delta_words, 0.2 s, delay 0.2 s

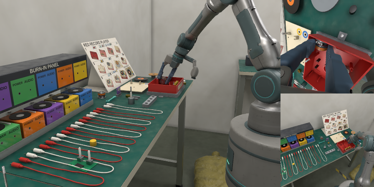R 145 342 1389, -39 91 14, 85 42 -32, 35. Base. Camera 382, 0 29 96, 100 1 0

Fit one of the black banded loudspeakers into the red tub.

R down 9 near 1 tipaway 0 close 35
